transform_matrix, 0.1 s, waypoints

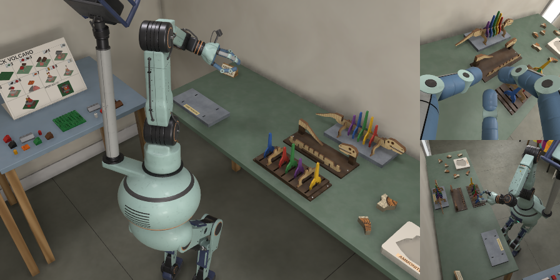R 351 -138 332, 25 -88 -40, -97 -20 -16, 22, tips 0 -19 147, 17 9 146, -17 9 146. Base. Camera -1141 -833 1282, 67 38 -64, 45 -89 -5
matrix: -0.060 -0.967 0.249 0.351 -0.426 -0.201 -0.882 -0.138 0.903 -0.159 -0.400 0.332; gripper: 0.022; thumb: 0.000 -0.019 0.147; index: 0.017 0.009 0.146; middle: -0.017 0.009 0.146
base: 0.000 0.000 0.000

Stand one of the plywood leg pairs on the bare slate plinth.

matrix: -0.221 -0.965 0.144 0.345 -0.520 -0.008 -0.854 -0.160 0.825 -0.263 -0.500 0.321; index: 0.017 0.010 0.146; middle: -0.017 0.010 0.146
base: 0.000 0.000 0.001
